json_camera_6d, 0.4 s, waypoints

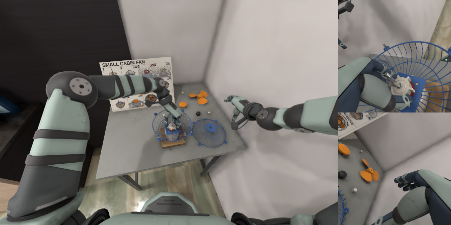R 288 -13 532, 7 32 94, -15 -93 33, 81, tips 13 -10 103, 18 89 104, 3 89 105, -11 90 102. L 15 63 548, -11 84 52, -92 -29 26, 23, tips 14 -15 105, 12 -64 106, 5 -38 53, -9 -36 47. Base. Camera 560, 0 -66 -75
{"right": {"position": [0.288, -0.013, 0.532], "rotation": [-0.986, 0.163, 0.022, -0.147, -0.933, 0.327], "gripper": 0.081, "thumb": [0.013, -0.010, 0.103], "index": [0.018, 0.089, 0.104], "middle": [0.003, 0.089, 0.105], "ring": [-0.011, 0.090, 0.102]}, "left": {"position": [0.015, 0.063, 0.548], "rotation": [-0.373, 0.453, -0.810, -0.921, -0.289, 0.263], "gripper": 0.023, "thumb": [0.014, -0.015, 0.105], "index": [0.012, -0.064, 0.106], "middle": [0.005, -0.038, 0.053], "ring": [-0.009, -0.036, 0.047]}, "base": [0.000, 0.000, 0.000]}

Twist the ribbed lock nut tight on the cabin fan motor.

{"right": {"position": [0.288, -0.013, 0.532], "rotation": [-0.986, 0.163, 0.022, -0.147, -0.933, 0.328], "gripper": 0.081, "thumb": [0.013, -0.010, 0.103], "index": [0.018, 0.089, 0.104], "middle": [0.003, 0.089, 0.105], "ring": [-0.011, 0.090, 0.102]}, "left": {"position": [0.014, 0.056, 0.541], "rotation": [-0.374, 0.452, -0.810, -0.920, -0.290, 0.264], "gripper": 0.031, "thumb": [0.012, -0.007, 0.104], "index": [0.013, -0.070, 0.105], "middle": [0.005, -0.037, 0.057], "ring": [-0.009, -0.035, 0.050]}, "base": [0.000, 0.000, 0.000]}
